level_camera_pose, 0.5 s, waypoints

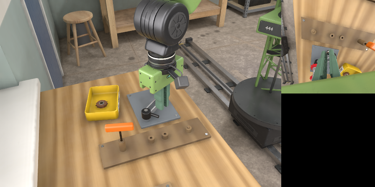R 30 434 503, 0 100 -1, -72 -1 -69, 9. Camera 517, -4 60 80, 100 7 0
R507609376500600499428499431009

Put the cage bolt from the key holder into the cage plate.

R505606401500600500489500401000
